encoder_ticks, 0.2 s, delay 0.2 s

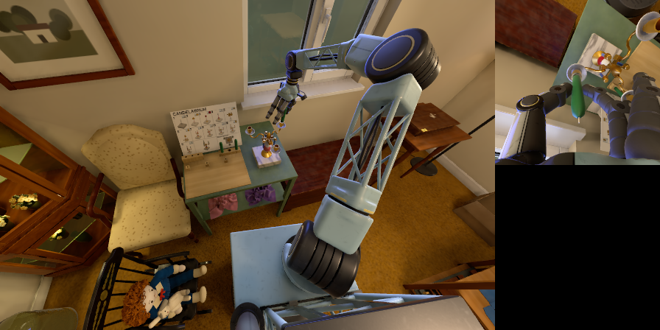R joints 38 50 48 82 -36 66 -107, 813 -124 1096, -2 5 -100, -52 85 5, 14, tips 0 -20 175, 30 105 172, 0 17 177, -30 102 174. Torso joints 600. Base. Head -7 54. Camera 12 194 1741, 58 -7 -81, -13 -99 0
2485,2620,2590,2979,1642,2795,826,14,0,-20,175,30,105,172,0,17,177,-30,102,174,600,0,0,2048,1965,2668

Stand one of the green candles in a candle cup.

2483,2624,2587,2984,1639,2785,829,0,0,-4,168,30,105,172,0,-8,165,-30,108,169,600,0,0,2048,1965,2668
